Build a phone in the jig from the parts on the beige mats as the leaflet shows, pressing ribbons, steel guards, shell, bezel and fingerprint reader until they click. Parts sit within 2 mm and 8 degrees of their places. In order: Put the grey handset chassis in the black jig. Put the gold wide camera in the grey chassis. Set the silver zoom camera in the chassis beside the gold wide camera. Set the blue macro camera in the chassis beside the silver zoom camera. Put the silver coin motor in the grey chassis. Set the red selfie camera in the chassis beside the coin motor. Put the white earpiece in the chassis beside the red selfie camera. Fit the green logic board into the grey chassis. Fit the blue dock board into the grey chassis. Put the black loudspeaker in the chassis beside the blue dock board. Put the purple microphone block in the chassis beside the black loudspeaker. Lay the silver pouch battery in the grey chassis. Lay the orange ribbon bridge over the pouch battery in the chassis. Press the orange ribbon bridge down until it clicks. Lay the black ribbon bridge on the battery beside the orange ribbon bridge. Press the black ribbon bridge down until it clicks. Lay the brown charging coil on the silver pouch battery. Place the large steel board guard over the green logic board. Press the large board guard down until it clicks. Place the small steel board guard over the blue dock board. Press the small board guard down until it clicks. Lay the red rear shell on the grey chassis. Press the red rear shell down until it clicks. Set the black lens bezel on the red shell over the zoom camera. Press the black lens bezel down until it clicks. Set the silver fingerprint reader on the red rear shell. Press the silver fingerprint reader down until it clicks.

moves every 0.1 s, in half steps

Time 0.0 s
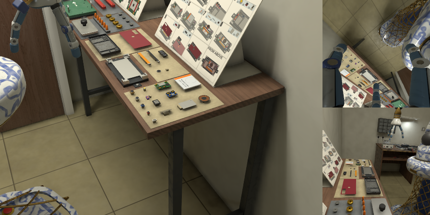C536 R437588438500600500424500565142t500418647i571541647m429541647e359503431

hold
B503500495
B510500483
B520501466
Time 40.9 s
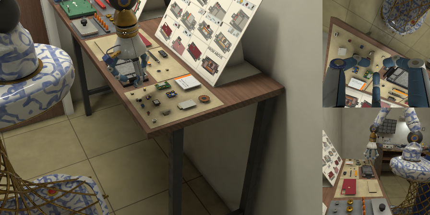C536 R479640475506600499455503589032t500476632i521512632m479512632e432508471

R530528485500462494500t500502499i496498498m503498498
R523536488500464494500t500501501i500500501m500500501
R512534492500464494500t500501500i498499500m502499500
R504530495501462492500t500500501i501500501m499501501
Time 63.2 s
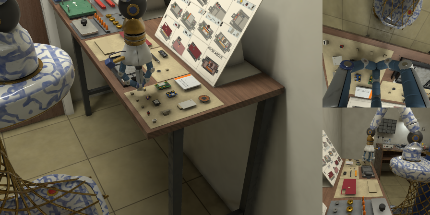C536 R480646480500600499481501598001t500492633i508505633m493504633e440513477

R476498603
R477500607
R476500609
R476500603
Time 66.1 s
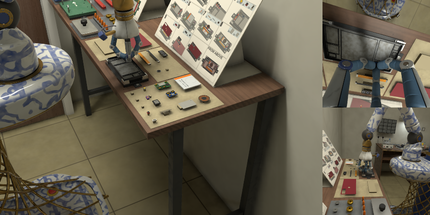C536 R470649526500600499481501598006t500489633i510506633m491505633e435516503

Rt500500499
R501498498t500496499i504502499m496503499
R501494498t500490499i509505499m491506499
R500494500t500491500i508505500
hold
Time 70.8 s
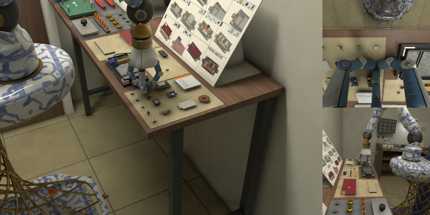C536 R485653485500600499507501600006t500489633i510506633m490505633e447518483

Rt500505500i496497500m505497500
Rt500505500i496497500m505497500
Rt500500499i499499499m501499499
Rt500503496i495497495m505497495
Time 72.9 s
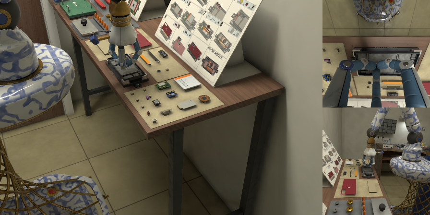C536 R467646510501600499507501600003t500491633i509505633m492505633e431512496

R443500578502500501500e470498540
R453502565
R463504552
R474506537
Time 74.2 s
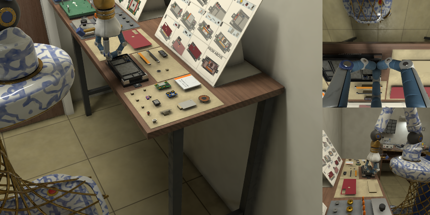C536 R455648527500600500507500600003t500491633i509505633m492505633e426513506

R501506498
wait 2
R500500500
hold
Rt500506495i490497493m507494494
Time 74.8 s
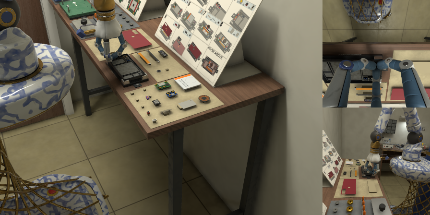C536 R455649527500600500507500600003t500491633i509505633m492505633e427513506

Rt500502499i496499498m503498498
Rt500499500i501500500m499500500
Rt500498500i501501500m499501500
Rt500497500i502501500m498501500
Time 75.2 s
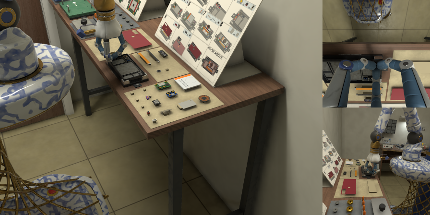C536 R455649527500600500507500600004t500490633i509505633m492505633e427513506

Rt500498500i501501500
Rt500498500i502501500m497502500
R500496500t500493500i506504500m493504500
R500492500t500491500i508505500m491505500
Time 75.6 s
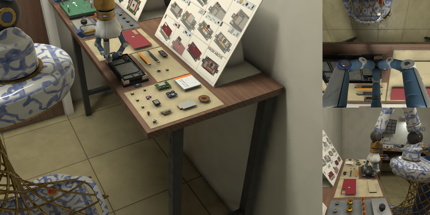C536 R455649527500600500507500600011t500486633i512507633m488507633e427513506

hold
Rt500496500
hold
hold
hold
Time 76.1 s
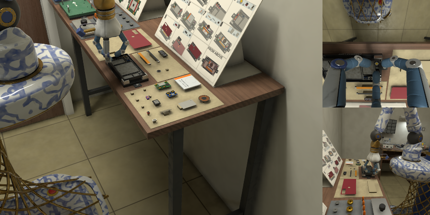C536 R455648527500600500507500600027t500478633i519511633m481511633e426513506

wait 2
R502490494500498500500
R505482487500496500500
R512482471500496500500
R521486455500496500500t500504500i497498500m503498500
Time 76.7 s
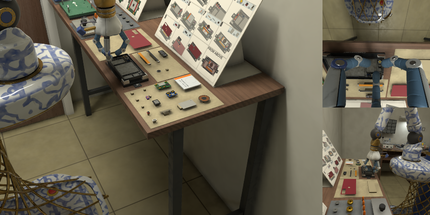C536 R456646524501600500504500600027t500478633i519511633m481511633e425511502

R530490434500494500500t500506500i495497500m505497500
R536494420500494500500
R543498409498494499500t500504500i495497500m505497500
R545498404498494499500t500504500i496498500
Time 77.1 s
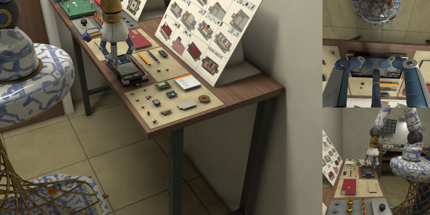C536 R464644508500600500500500600015t500484633i514508633m486508633e429509493

R543498403498494499500t500501499i497498498m503498498
R544500401500494500500t500501500i499499500m502499500
R545500404500494500500t500501499i498499498m503499498
R546500402498494499500t500503498i495497497m505497497
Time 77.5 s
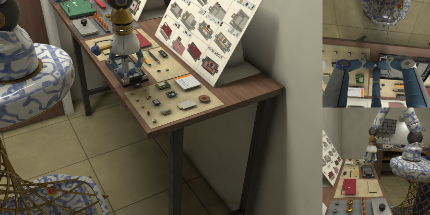C536 R473644488500600501496500600009t500487632i511506632m489506632e434510481

R544500401t500501500i500500501m499500500
R545502404498496499500i501501502
R543502408498494499500m498502502
R540504415498494499500m499501501e524516464
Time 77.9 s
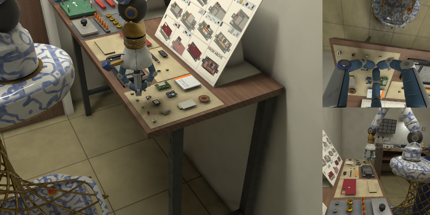C536 R481645470500600500492500600008t500488632i510506632m490506632e440512471

R532510429498494499500e525518471
R526514444498494499500
R516520463498494499500
R507520483
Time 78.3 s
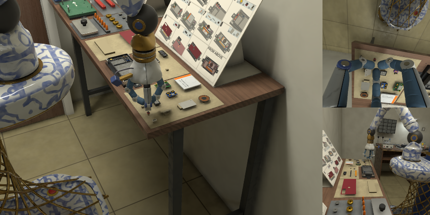C536 R488648455500600499487501599009t500488632i510506633m489506632e445516465

R502512496
R500504500500500500500
hold
hold
hold
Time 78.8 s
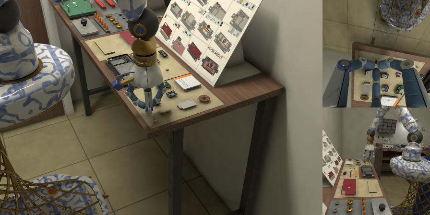C536 R488649455500600499487501599009t500488632i510506633m489506632e446517464

R500504500500496500500
R500510500500494500500
R502514501500490500500
R502512501500488500500
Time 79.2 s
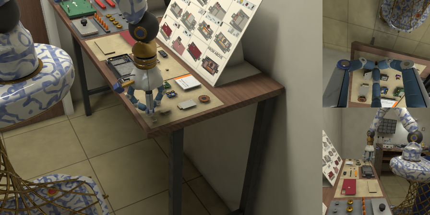C536 R488651455500600499481501598009t500488632i510506633m489506632e447518464

R500510500500490500500
R500506500501492498500
hold
R500500500
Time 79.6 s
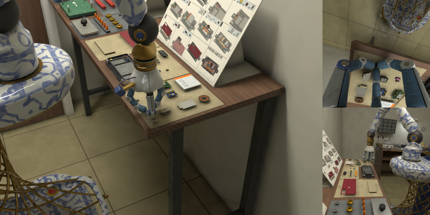C536 R488653455501600500477501597009t500488632i510506633m489506632e448519463

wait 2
Rt500505500i495497500m504498500
hold
Rt500505500m504497500
Rt500505500i496498499m504497500
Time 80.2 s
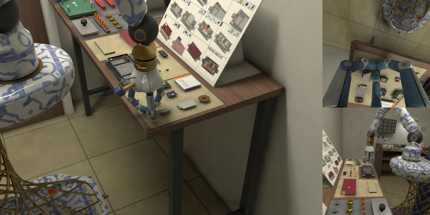C536 R488653455501600500477500597001t500492633i507504633m492505633e448519463

Rt500501499i498499498m501499499
Rt500503497i494496495m505497496
Rt500506495i490494492m509495492
Rt500509494i488493490m512493491
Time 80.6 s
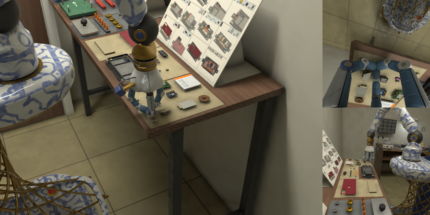C536 R488653455501600500477500597000t500492633i506504633m493504633e448519463

hold
R500496500
R500488500
R497482507m511493490
